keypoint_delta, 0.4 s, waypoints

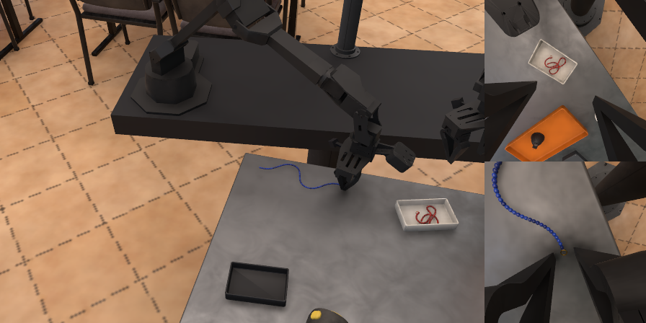R 229 748 713, -4 100 -1, 48 3 88, 23. L 414 585 630, 0 100 0, 93 0 36, 66. Camera 760, 0 69 72, 100 1 0

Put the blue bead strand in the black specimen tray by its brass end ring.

R503500504511501519491500483 L500500500500500500500500500
